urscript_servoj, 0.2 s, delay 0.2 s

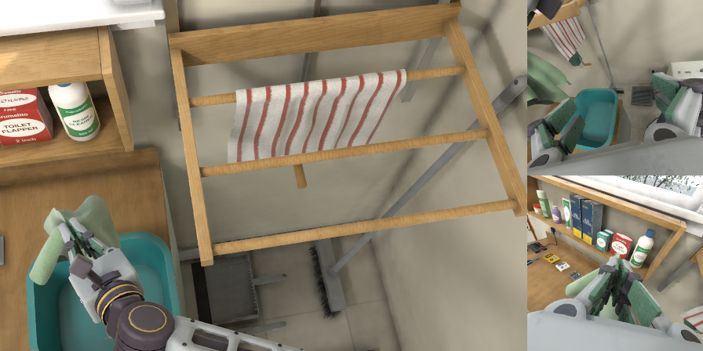R joints -30 129 67 123 -100 46 64, 553 -66 506, 83 41 -39, 42 -90 -6, 4. L joints 66 35 -26 141 -90 88 24, 341 6 416, 29 -77 -57, -94 -35 -2, 112. Torso joints 311. Camera 184 -239 1428, 42 -13 -90, -18 -98 6
servoj([-0.5192, 2.2453, 1.1685, 2.1490, -1.7472, 0.8066, 1.1239]) # right
rq_move(247) # right
servoj([1.1554, 0.6131, -0.4451, 2.4603, -1.5729, 1.5273, 0.4261]) # left
rq_move(0) # left
set_torso([0.311])

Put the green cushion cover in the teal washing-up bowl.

servoj([-0.6500, 2.1698, 1.0727, 2.2774, -1.9554, 0.6230, 1.1035]) # right
rq_move(243) # right
servoj([1.1566, 0.6125, -0.4454, 2.4598, -1.5727, 1.5275, 0.4266]) # left
